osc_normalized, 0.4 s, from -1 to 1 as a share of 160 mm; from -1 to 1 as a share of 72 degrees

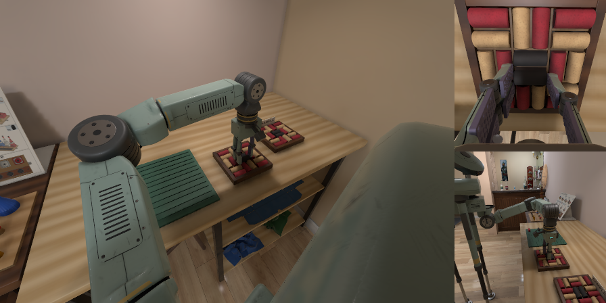R 519 -435 51, 0 0 -100, -25 -97 0, 43. Base. Camera 217 -59 473, 55 -53 -65, -70 -72 0

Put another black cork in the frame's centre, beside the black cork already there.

[0.001, 0.001, -0.015, 0.000, 0.000, 0.000, 0.03, 0.000, 0.000, 0.000]
